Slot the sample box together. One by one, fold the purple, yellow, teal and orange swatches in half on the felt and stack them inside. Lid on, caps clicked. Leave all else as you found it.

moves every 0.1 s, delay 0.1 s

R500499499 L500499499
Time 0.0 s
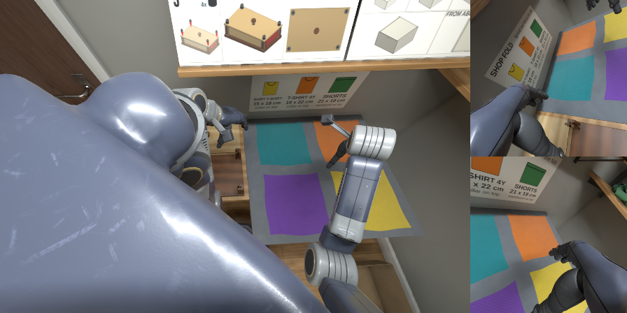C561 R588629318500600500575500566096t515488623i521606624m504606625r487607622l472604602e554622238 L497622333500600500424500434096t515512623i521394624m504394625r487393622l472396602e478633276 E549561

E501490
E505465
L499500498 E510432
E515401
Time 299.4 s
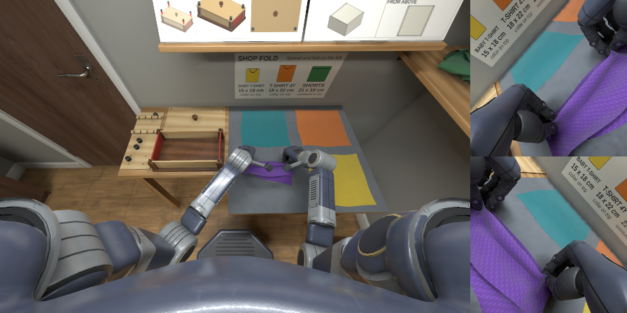C560 R559679340501600500472500596000t510550620i520554626m502557627r488548621l472550609e553634241 L515679341500600500470500405000t515463626i522449626m501449626r487453622l472451610e459632254 E500560

hold
hold
L499500499
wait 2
R499501499 L499501500
L499502500
R499502499 L499503499
R500502499t508522488 L499503499t505459479
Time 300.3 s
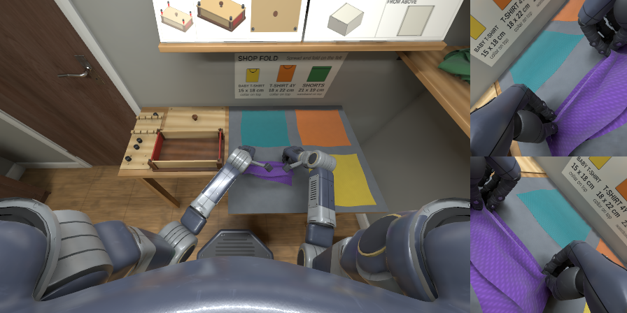C560 R559679340501600500472500596000t510550620i520554626m502557627r488548621l472550609e553634241 L515679341500600500469500405000t515463626i522449626m501449626r487453622l472451610e459632254 E500560

R500501498t507515493i500485493m503489495r499502501l500502500 L499503498t504467485i498516492m503509495r500498500l500498500
R500501497t506499501i500496498m502496498r499507501l500506500 L498502497t502483494i499505497m503504497r500495500l500496500
R500501496t504486504i500505499m502501498r500511501l500511501 L498502496t501501499i500494500m502493499r500488500l499489500
R499501496t504485504i498505500r500508500l500508500 L499502496t501498499i502499499m502497499r500494500l499493500
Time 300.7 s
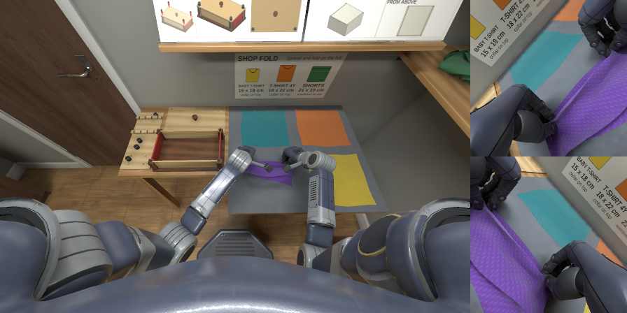C560 R559680340501600500472500596000t512549620i523553625m503558627r487550622l472551609e553634241 L515680341500600500470500405000t514462625i519447626m503448626r487451622l472449610e458632254 E500560

R499501496t505479505i498509500m501504498r500508500l500508500 L500502496t500507499i501492499m501491499r500492500l500491500
R499500496t502488502l500505500 L500501495t500505500i501496499m501496500r500497500l501497500
R500500495t500491501i499510500m500506500r500506500l500507500 L499501495t500512499i500490499m500492500r500492500l500493500
R500500495t500492500i500509500r500505500l500506500 L499501495i500493499m500497500r500495500l500495500
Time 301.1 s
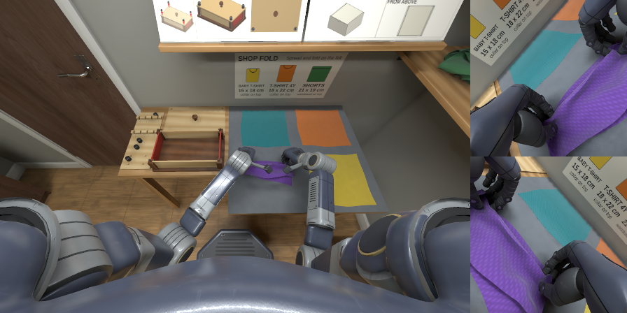C560 R559680339501600500472500596014t516532624i520561625m504561625r487561622l472562609e551634240 L515680340500600500470500405009t515464624i521440625m504440625r487441622l472439610e458633253 E500560

R499500496t500491500i500509500m500504500r500505500l500506500 L500500496t500512499i500490499m499494500r500493500l500493500
R499500497t500490500i501509500m500504500r500505500l500505500 L500500496t501511500i500491500m499493501r500494500l501494500
R500500497t500491500i501502500m500504500r500504500l500504500 L500500496i500496501m500492500r500495500l500494500
R500500496t500491500i501503500m500506500r500506500l500505500 L500500497t500503501i500498501m500490500r500495500l500494500
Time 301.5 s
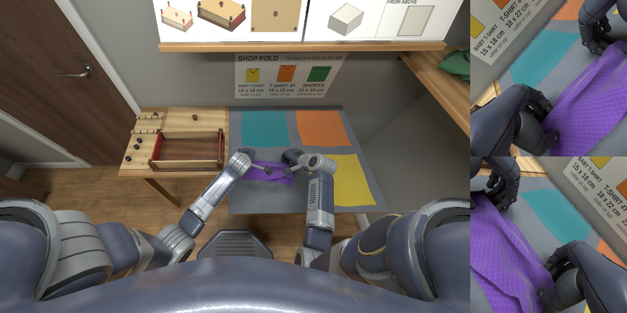C560 R559680337501600500472500596029t515525624i520571625m504566625r487567622l472569609e550634239 L514680338500600500470500405028t515476623i521430624m504435625r487434622l472432610e457633252 E500560

R499500496t500493500i500500501 L500500497t500499501m500491500r500496500
R499500496t500492500i500502500m500505500r500505500l500505500 L500500496t500501501i500497501m500491500r500495500l500495500
R500500496i500501500 L500500496i499497501m500498501
R500500496t499494500i500504500m500505500r500505500l500505500 L500500496t500505501i499495501m500499501r500495500l500496500
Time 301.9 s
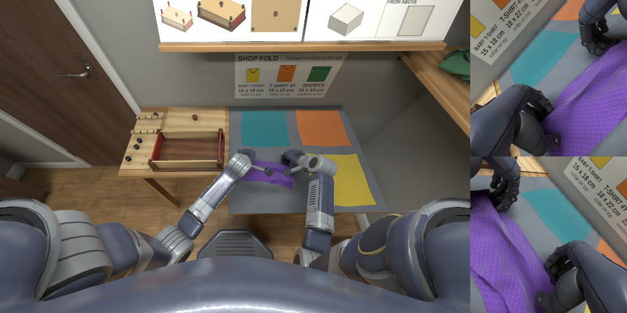C560 R559680336501600500472500596041t515516624i521574625m504572625r487573622l472574609e549634238 L514680337500600500470500405037t515478624i521428625m504424625r487428622l472426610e456633251 E500560

R500500496 L500501496t500505500i500495500m500501500r500497500
R500500496t499495500i500506500m500505500r500505500l500505500 L499501496t500507500i500494500m500499500r500496500l500496500
R499500496i500505500 L499501496t500507500i500494500m500498500r500497500
R499500497t500498500i501504500 L500501496
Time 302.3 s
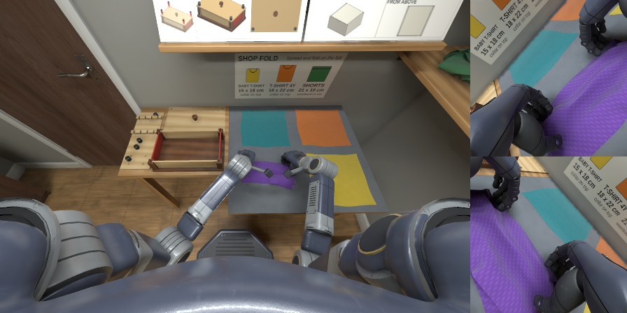C560 R559680335501600500472500596051t515511624i521578625m504577625r487578622l472580609e548634237 L514680336500600500470500405045t515483624i520423626m504423625r487424622l472422610e456633251 E500560

Rt500500501i501503500 Li501496500
R500499499t501507500i500498500m500499500r500495500l501495500 L500500499i501498500
R500496499t501518499i500491500m500496500 L500498499
R500493499t502530494i499485498m500493499 L500494499t500496500i500501500m500501500r500504500l500504499
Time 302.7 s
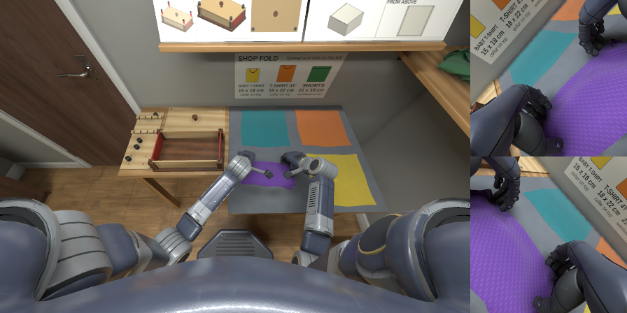C560 R559680334501600500472500596055t515511624i521581625m504579625r487579622l472581609e548633237 L514680335500600500470500405052t515487624i521419626m504421625r487421622l472420610e455633250 E500560

R499489500t502531492i499483497m500491498r500496500l500497500 L500489500t500488499i500505499m500503499
R499486500t499490501i500505500m500503500r500504500l500504500 L499486500t501481497i500509499m500505499r500504500
R500485500m500506501 L499485501t500501500i500501500m500499500r500497500l500496500
R500490500 L499490501m500498501
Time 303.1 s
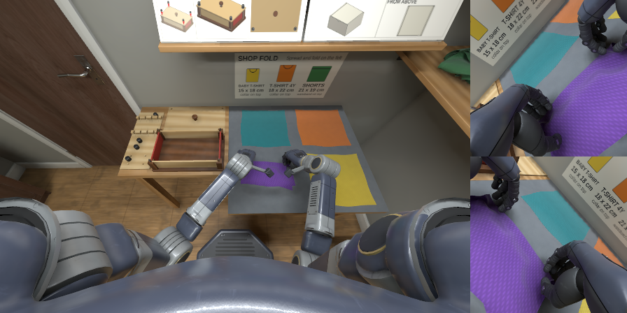C560 R559676334501600500472500596015t516539619i520566623m504572624r487574622l473576609e548634237 L514676335500600500469500405039t515477624i521424625m504424625r487425622l472424609e455633250 E500560

L500496500
Li500499500m500499500
L499499499501500500500
L496498498504499499500
